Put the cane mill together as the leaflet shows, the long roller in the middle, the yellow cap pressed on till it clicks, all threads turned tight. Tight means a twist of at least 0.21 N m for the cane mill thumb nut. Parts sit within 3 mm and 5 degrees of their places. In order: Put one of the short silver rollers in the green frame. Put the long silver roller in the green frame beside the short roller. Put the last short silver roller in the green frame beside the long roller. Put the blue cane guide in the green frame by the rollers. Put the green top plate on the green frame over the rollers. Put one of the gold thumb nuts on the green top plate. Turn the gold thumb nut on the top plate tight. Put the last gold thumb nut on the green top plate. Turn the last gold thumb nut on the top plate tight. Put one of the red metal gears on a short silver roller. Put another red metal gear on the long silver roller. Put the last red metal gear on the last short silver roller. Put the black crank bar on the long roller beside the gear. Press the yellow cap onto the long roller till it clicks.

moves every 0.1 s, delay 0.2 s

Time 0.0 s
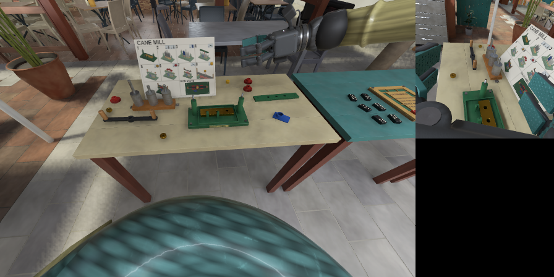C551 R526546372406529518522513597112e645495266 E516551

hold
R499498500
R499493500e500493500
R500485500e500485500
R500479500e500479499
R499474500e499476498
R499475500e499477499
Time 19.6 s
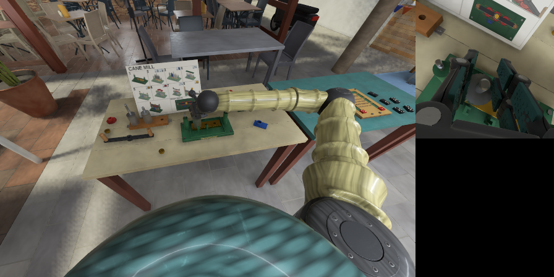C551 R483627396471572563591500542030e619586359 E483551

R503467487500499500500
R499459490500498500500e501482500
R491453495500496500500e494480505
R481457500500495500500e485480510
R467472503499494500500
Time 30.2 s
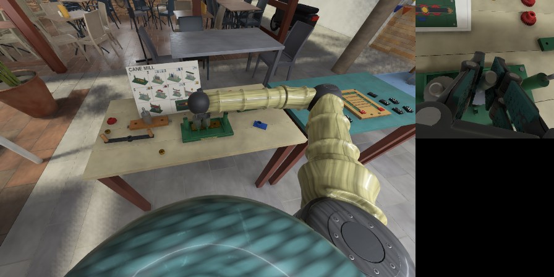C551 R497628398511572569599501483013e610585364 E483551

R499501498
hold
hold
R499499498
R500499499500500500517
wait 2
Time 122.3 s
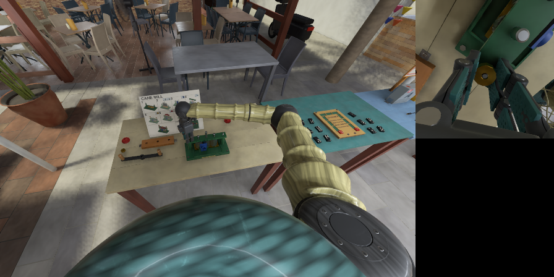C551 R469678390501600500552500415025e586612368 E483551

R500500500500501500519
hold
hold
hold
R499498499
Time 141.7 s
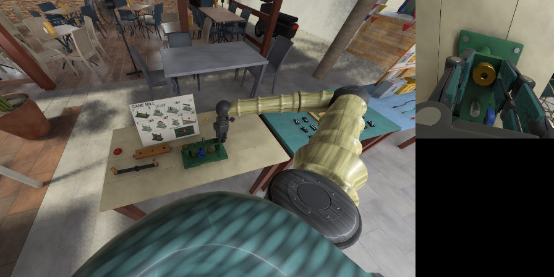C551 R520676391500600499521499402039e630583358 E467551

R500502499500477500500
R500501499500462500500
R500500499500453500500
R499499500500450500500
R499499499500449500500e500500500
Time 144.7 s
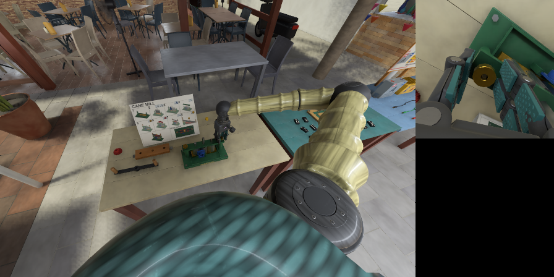C551 R520677391500600500421500438038e629580359 E467551

hold
hold
hold
hold
R500499499500508500500e500503499
R500499499500519500500
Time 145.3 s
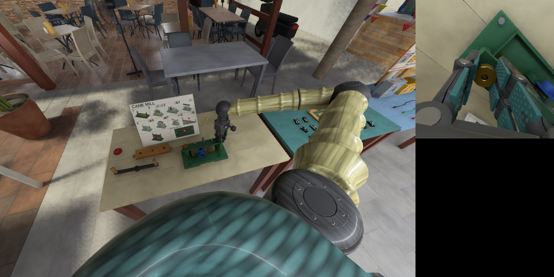C551 R520677391500600499426500433025e629580360 E467551

R500499499501533500500
R499499499500544500500
R499499499500550500500
R499499499500551500500e501503499
R500499499500550500500
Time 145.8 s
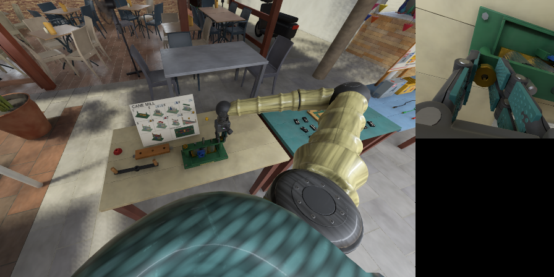C551 R520677391500600500400500492025e629581359 E467551

R500499499500551500500
R500499499500552500500
R499499499500551500500
R499499499500551500500e501503499
R500499499500551500500
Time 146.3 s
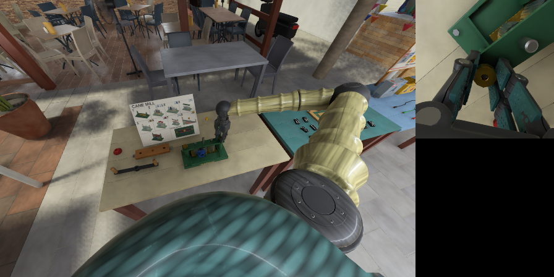C551 R520677391500600500436500577025e629581359 E467551

R500499499500551500500
R500499499500551500500
R500499499500552500500
R500499499500551500500
R500499499500551500500e500504499
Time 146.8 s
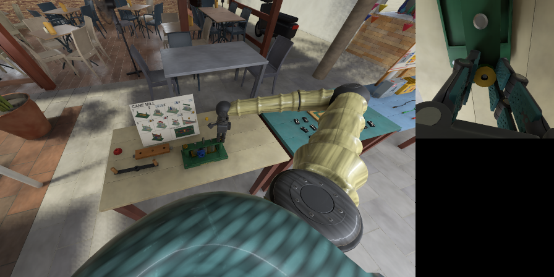C551 R520677391500600500527500596025e629582359 E467551

R500499499500551500500
R500499499500551500500
R499499499500551500500
R499499499500551500500
R499499499500551500500
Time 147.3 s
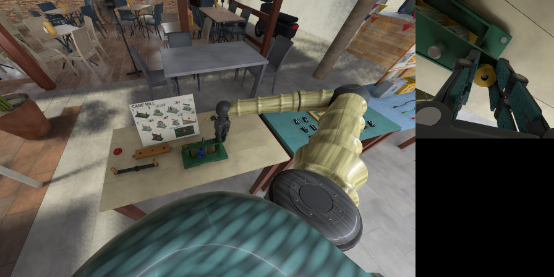C551 R520677391500600500594500533025e629582359 E467551

R500499499500551500500e500503499
R500499499500551500500
R500499499500551500500
R499499499500552500500
R499499499500551500500
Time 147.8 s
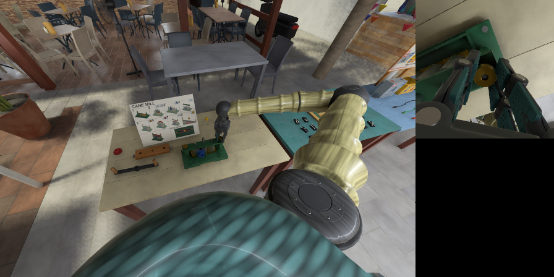C551 R520677391500600500581500442025e630583358 E467551

R499499499500544500500e501503499
R499499499500536500500
R499499499500523500500
hold
hold
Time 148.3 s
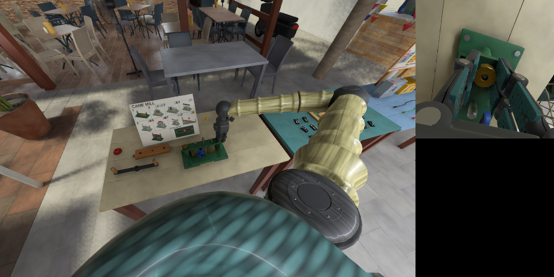C551 R520677391500600500522500402025e630583358 E467551

R499499499500500500514
hold
hold
R500499499
R500499500500499500500
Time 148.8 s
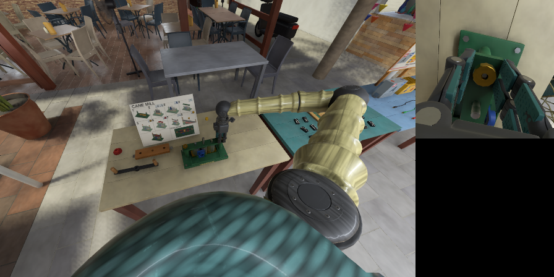C551 R520677391500600500520500402039e630583359 E467551

R500500500500493500500
R500501500500485500500
R500500499500471500500
R499499499500458500500
R499499499500451500500
R499500500500450500500e500501500
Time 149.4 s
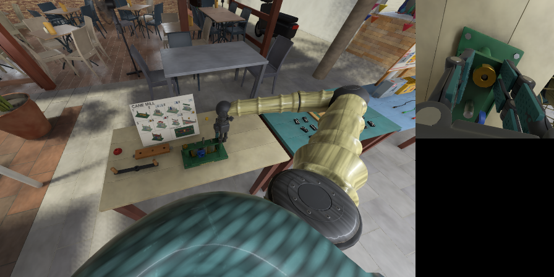C551 R520677391500600499551499414039e630583359 E467551

R500500500500449500500
R500500499500450500500
R499499499500450500500
R499499499500449500500
R500499500501449500500e500502499
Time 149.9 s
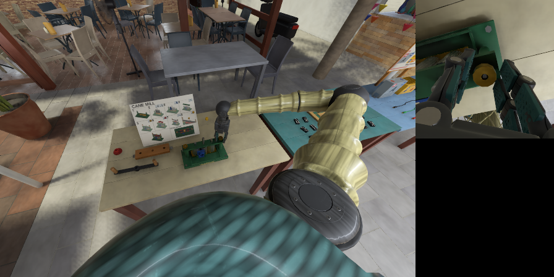C551 R520677391500600499600500491039e629582359 E467551

R500500500500449500500
R500500499500449500500
R499500500500450500500
R499499500500450500500
R500500499500449500500
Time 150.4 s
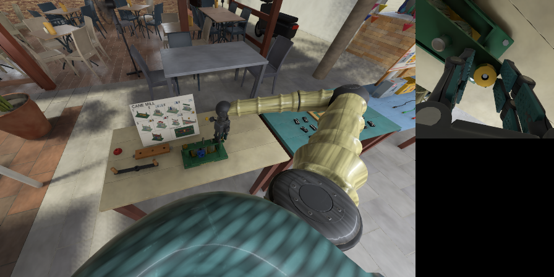C551 R520677391500600500564500577039e629582359 E467551

R500499499500449500500e501501499
R500499500500450500500
R500500500500449500500
R499500500500449500500
R499499499500450500500
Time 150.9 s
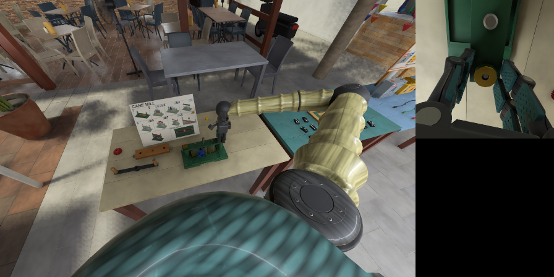C551 R520677391500600500475500597039e629582359 E467551

R500499499500450499500e500501500
R500499500500449500500
R499500499500449500500
R499500500500449500500
R499500499500449500500
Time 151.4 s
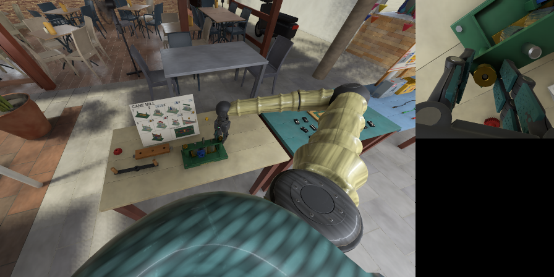C551 R520677391500600500406500535039e629581359 E467551

R500499500500450500500e499501500
R500499499500454499500
R500500499500461500461
R499499500500474500500
R500500499500487500500
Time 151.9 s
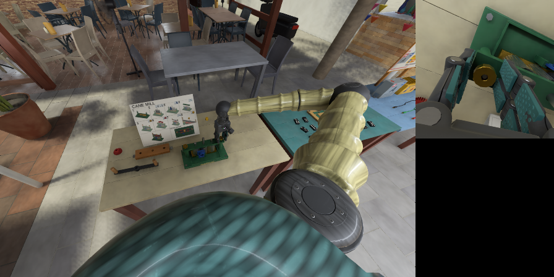C551 R520677391500600500414500448039e629581359 E467551

R499500499500495500500
hold
hold
R499500499500508500500
R500500499500519500500
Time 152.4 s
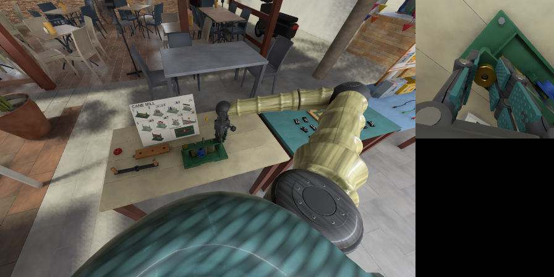C551 R520677391500600500426500433025e629580359 E467551

R500500499500533500500
R499500499500544500500e501503499
R499500499500550500500
R499500499500551500500
R499500499500552500500
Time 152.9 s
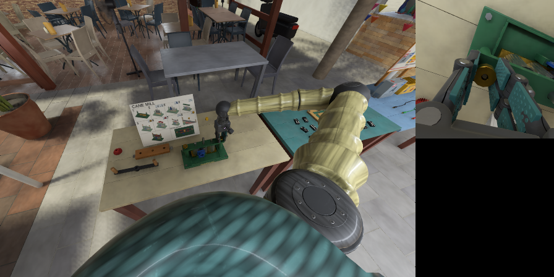C551 R520678391500600500402500482025e629581359 E467551

R500500499500551500500
R500500499500551500500e500504499
R500500499500551500500
R500500499500551500500
R499500499500551500500
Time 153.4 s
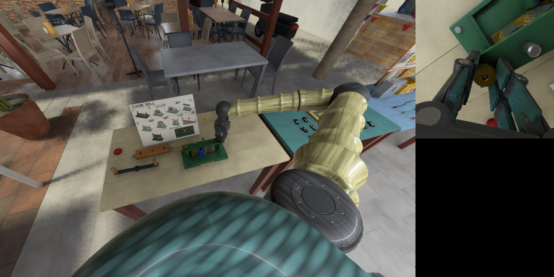C551 R520678391500600499429501571025e629582359 E467551

R499499499500551500500
R499499499500550500500
R500499499500552500500e500503499
R500499499500551500500
R500499499500551500500
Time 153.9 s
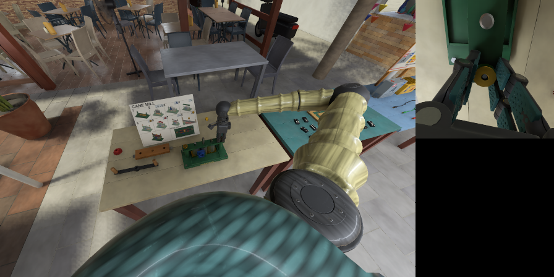C551 R520678391500600500517500599025e629582359 E467551

R500499499500551500500
R499499499500551500500
R499499499500552500500e501503499
R499499499500548500500
R500499499500536500500
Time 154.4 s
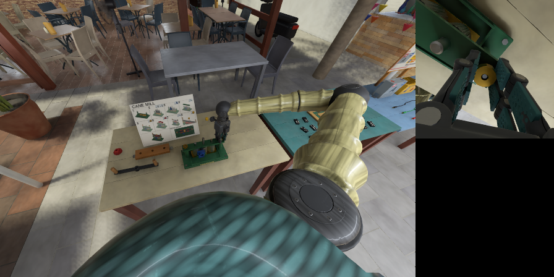C551 R520678391500600500591500542025e629583359 E467551

R500499499500524500500
R500499499500518500500
R499499499500516500500
R499499499500517500500
R499499499500518500500
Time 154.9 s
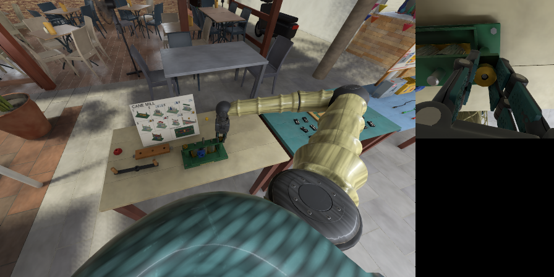C551 R520678391500600500599500488025e629583359 E467551

R499499499500528500500
R500499499500542500500e500504499
R500499499500549500500
R500499499500551500500
R499499499500547500500
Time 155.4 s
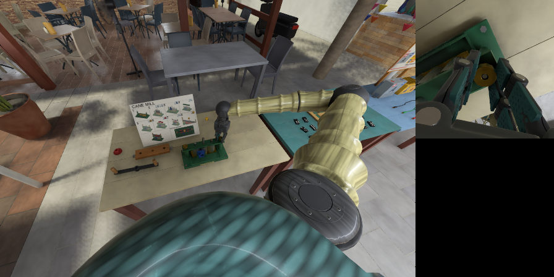C551 R520677391500600500578500437025e630583358 E467551

R499499499500539500500
R499499499500526500500
hold
R500499499500502500500
hold
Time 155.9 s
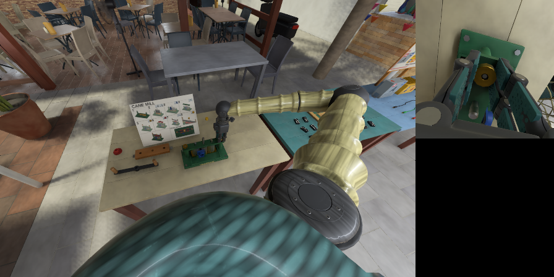C551 R520677391500600500521500402025e630583359 E467551

R500499499500500500514
hold
hold
R499500500
hold
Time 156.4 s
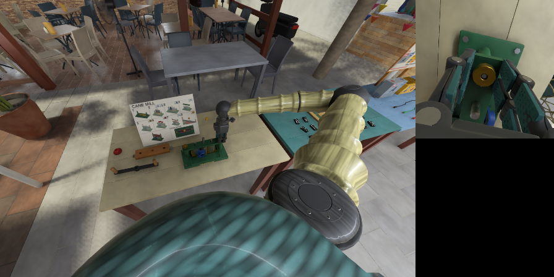C551 R520677391500600500521500402039e630583359 E467551

R499500499500495500500
R500500499500487500500
R500500499500474500500
R500500500500460500500e501502499
R499500500500452500500
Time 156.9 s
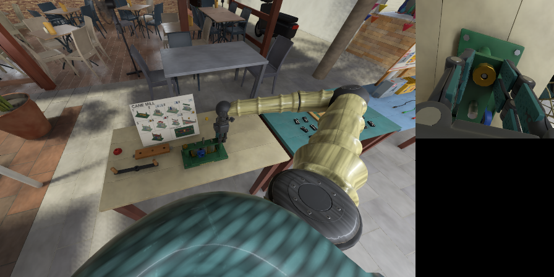C551 R520677391500600499534500406039e630583359 E467551

R499500499500449500500
R499500499500449500500
R500500500500450500500
R500500500500450500500
R500500499500449500500e501502499
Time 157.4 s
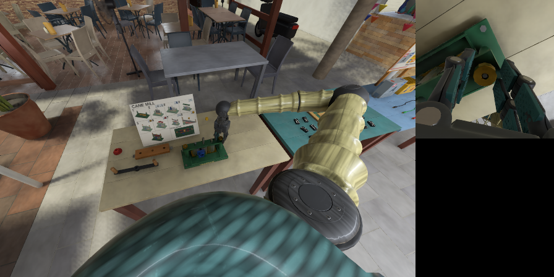C551 R520677391500600499595500469039e629582359 E467551

R499500499500449500500
R500500499500449500500
R500500499500449500500
R500500499500449500500
R499500500500449500500
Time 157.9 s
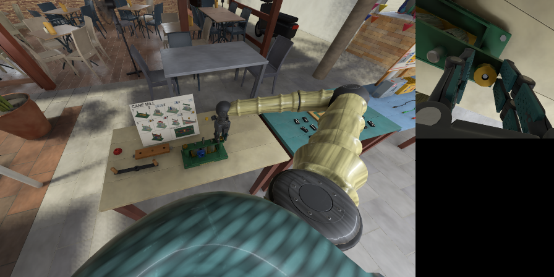C551 R520677391500600499580500560039e629582359 E467551

R499500500500450500500e500501500
R499500500500449500500
R500500500500449500500
R499500500500449500500
R499500500500449500500
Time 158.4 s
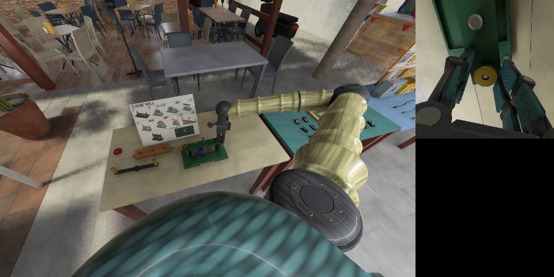C551 R520677391500600499497501600039e629581359 E467551

R500500499500449500500e499500500
R500500499500450500500
R500500499500449500500
R499500500500449500500e500501500
R499500500500449500500
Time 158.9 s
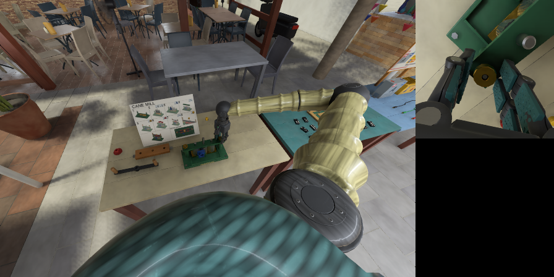C551 R520678391500600499417500556039e629581359 E467551

R500500500500449500500
R500500499501449500500
R500500499501453500500
R500500499500461499500e500502500
R500500500500472499461
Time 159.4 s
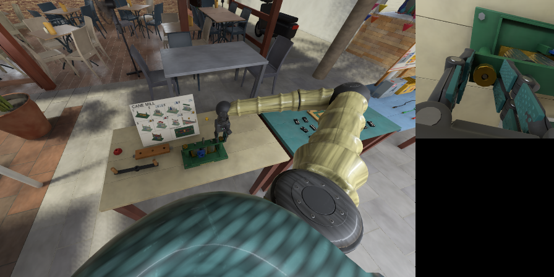C551 R520678391500600500407500464039e629580359 E467551

R499500500500484500500
R499500500500494500500
hold
hold
hold
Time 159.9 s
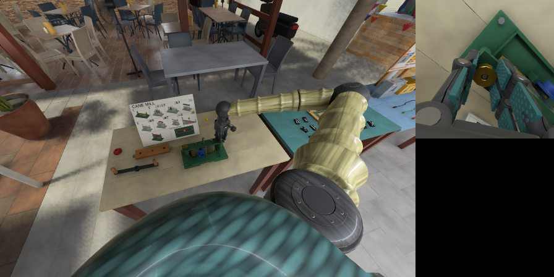C551 R520677391500600500426500433027e629581359 E467551

hold
R499500499500508500500
R499500499500518500500
R499500499500532500500
R499500499500545500500
R499500499500550500500
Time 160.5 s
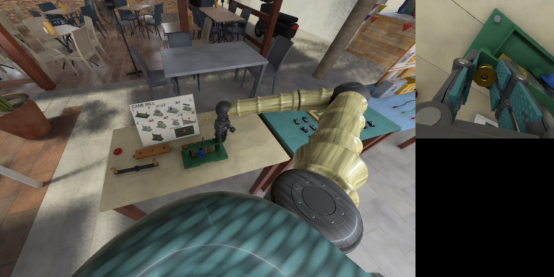C551 R520677391500600500410500456027e629581359 E467551

R500500500500551500500
R500500500500551500500e500504499
R500500500500551500500
R500500499500551500500
R500500499500551500500
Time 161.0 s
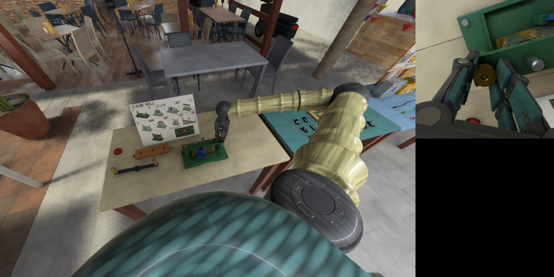C551 R520677391500600499412500547027e629581359 E467551

R500500499500552500500
R500500499500551500500
R500500499500551500500e500504499
R500500499500551500500
R500500499500552500500
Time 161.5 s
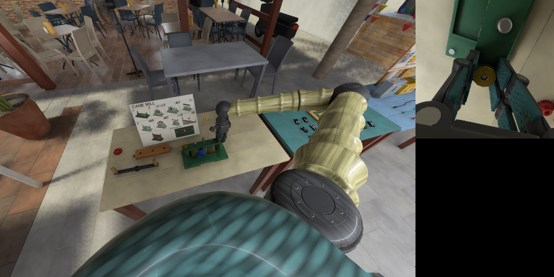C551 R520678391500600500488500599027e629582359 E467551

R500500499500551500500
R500500499500551500500
R500500498500551500500e500504499
R500500498500552500500
R500500498500552500500
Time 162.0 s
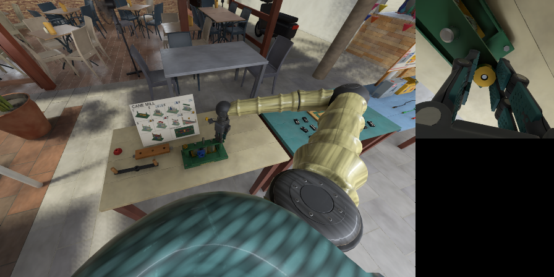C551 R520677391500600500574500567027e629582359 E467551

R500500498500551500500
R499500498500551500500
R499501498500551500500
R499501498500551500500e501504499
R499501498500551500500
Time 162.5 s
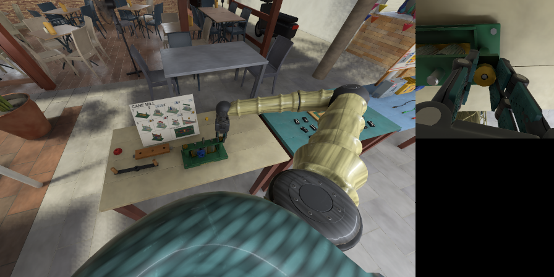C551 R520677391500600500597500476027e629582359 E467551

R499500499500551500500
R499500499500550500500
R499500499500545500500
R499500499500536500500
R499500499500523500500
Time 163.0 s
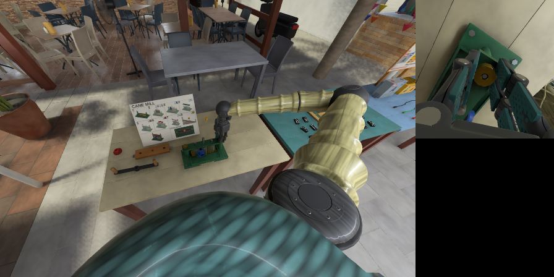C551 R520677391500600500541500409026e629583359 E467551

hold
hold
R499500499500500500513
hold
hold
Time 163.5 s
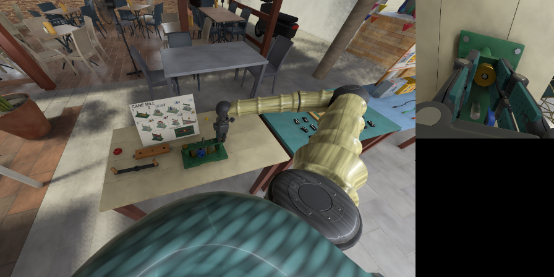C551 R520677391500600500521500402029e629583359 E467551

hold
R500500500
R500501500500493500500
R500501500500485500500
R500501499500471500500e500504499
R500501499500457500500
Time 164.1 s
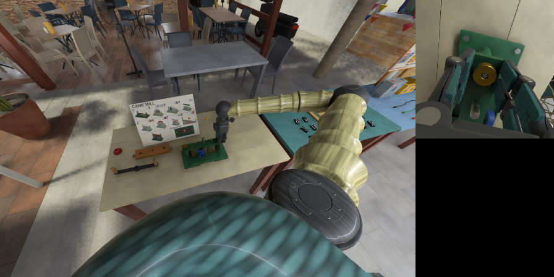C551 R520677391500600500528500404039e629583359 E467551

R500501500500450500500
R499501500500449500500
R500501500500450500500
R500501499500449500500
R500501499500449500500
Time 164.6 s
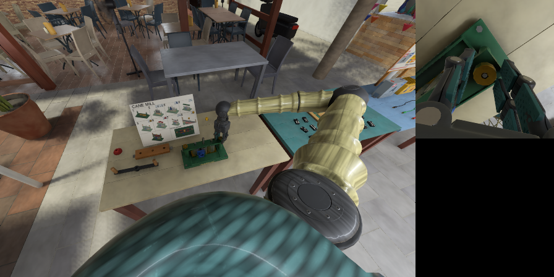C551 R520678391500600499589500455039e630583359 E467551

R499501500500448500500e500502500
R499501500500449500500
R500501499500450499500
R500501499500449499500
R500501499500449500500
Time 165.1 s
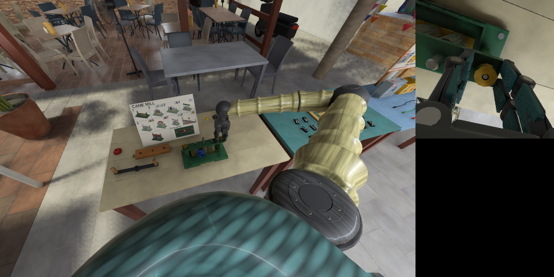C551 R520677391500600500588500547039e629582359 E467551

R500501499500449500500
R501501499500449500500e500503499
R500501500500449500500
R500501500500449499500
R499501500500449500500
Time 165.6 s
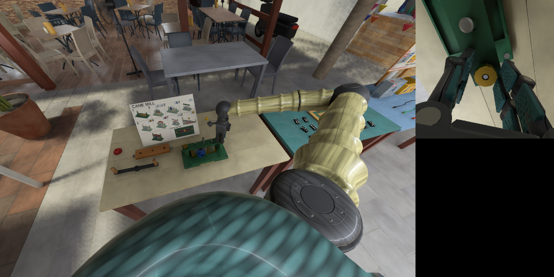C551 R520677391500600500512500599039e630582359 E467551

R499501500500449500500
R500502500500449500500
R500501500500449499500
R500501501500449500500e499502500
R499501500500449500500
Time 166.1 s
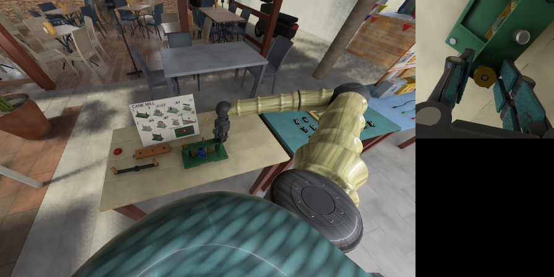C551 R520677391500600499426501567039e629581360 E467551

R500501499500449500500
R500501500500449500500
R500501500500450500500
R500501499500454499500e500502500
R500501499500462499461
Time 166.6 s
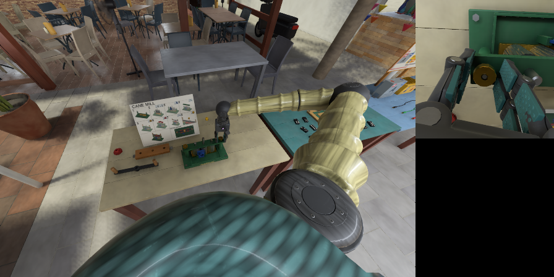C551 R520678391500600499402500478039e629580359 E467551

R499501499500474500500
R500501499500487500500
R499501499500495500500
hold
hold
